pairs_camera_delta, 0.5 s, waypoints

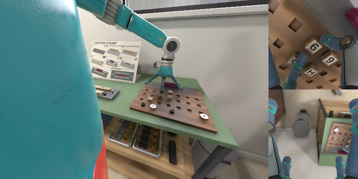R 377 -107 -58, 0 87 50, -50 -43 75, 126, tips 0 -73 123, 72 0 123, 0 72 123, -72 0 123. L 158 -9 504, 0 87 50, 38 -46 80, 34, tips 0 24 124, 95 0 109, 0 -24 123, -96 0 109. Base. Head 60 30. Camera 288, 0 -87 -50

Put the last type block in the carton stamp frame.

R: position x=+0 y=+0 z=+0 | L: position x=+0 y=+10 z=+5 grip=-2 thumb thumb_x=+0 thumb_y=-3 thumb_z=+0 index index_x=+2 index_y=+0 index_z=-2 middle middle_x=+0 middle_y=+2 middle_z=+0 ring ring_x=-1 ring_y=+0 ring_z=-1 | base forward=+0 left=+0 turn_left=+0.0
